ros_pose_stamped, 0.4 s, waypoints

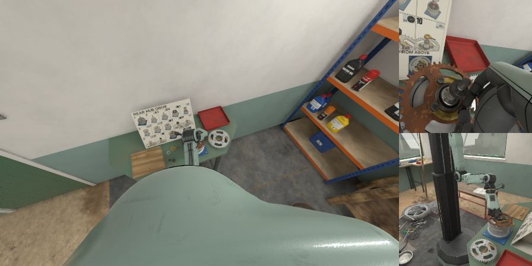R 549 -115 148, -6 6 -100, 72 -69 -8, 1, tips 23 40 129, 25 68 131, 8 52 77, -14 50 69. Base. Head -14 58. Camera 97 -17 993, 52 -13 -84, -24 -97 0
pose: {position: {x: 0.5487, y: -0.1154, z: 0.1478}, orientation: {x: -0.920, y: -0.390, z: 0.015, w: 0.040}}
gripper: {position: 0.0008}
thumb: {thumb_x: 0.0232, thumb_y: 0.0404, thumb_z: 0.1290}
index: {index_x: 0.0252, index_y: 0.0681, index_z: 0.1309}
middle: {middle_x: 0.0084, middle_y: 0.0524, middle_z: 0.0771}
ring: {ring_x: -0.0138, ring_y: 0.0499, ring_z: 0.0686}
base: {forward: 0.0000, left: 0.0000, turn_left: 0.000}
head: {pan: -0.243, tilt: 1.006}

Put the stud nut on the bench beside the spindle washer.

pose: {position: {x: 0.5471, y: -0.1137, z: 0.1491}, orientation: {x: -0.991, y: -0.129, z: 0.006, w: 0.041}}
gripper: {position: 0.0057}
thumb: {thumb_x: 0.0220, thumb_y: 0.0386, thumb_z: 0.1289}
index: {index_x: 0.0243, index_y: 0.0738, index_z: 0.1308}
middle: {middle_x: 0.0084, middle_y: 0.0522, middle_z: 0.0842}
ring: {ring_x: -0.0138, ring_y: 0.0489, ring_z: 0.0758}
